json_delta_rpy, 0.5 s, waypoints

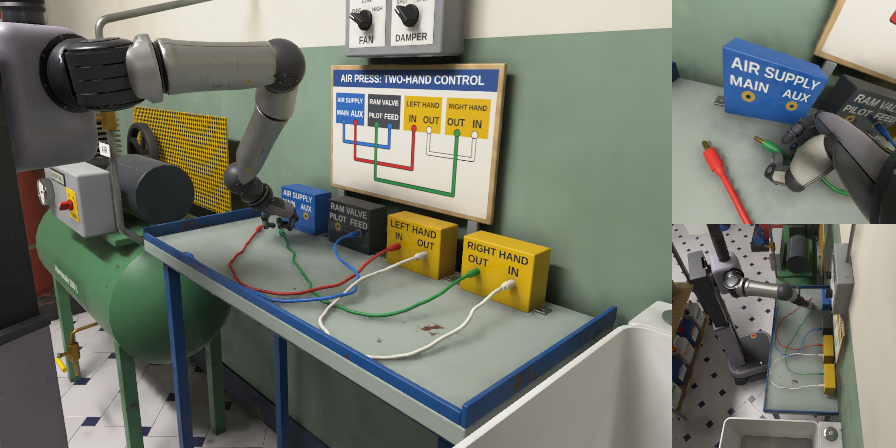R 521 -153 22, 35 33 -88, 69 -72 0, 8, tips 15 24 90, 15 54 92, 5 36 63, -8 34 55. Base. Camera -490 -865 386, 84 46 -27, 48 -88 1

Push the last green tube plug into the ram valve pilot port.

{"arm": {"position": {"x": 5.9, "y": -8.8, "z": -20.0}, "rotation": {"roll": 0.2, "pitch": 0.1, "yaw": -8.4}, "grip": 0.11, "thumb": {"thumb_x": 0.1, "thumb_y": -0.7, "thumb_z": 0.1}, "index": {"index_x": 0.0, "index_y": 0.4, "index_z": -0.4}, "middle": {"middle_x": 0.0, "middle_y": 0.1, "middle_z": 0.2}, "ring": {"ring_x": -0.1, "ring_y": 0.4, "ring_z": -0.4}}, "base": {"forward": -0.1, "left": -0.2, "turn_left": 0.0}}
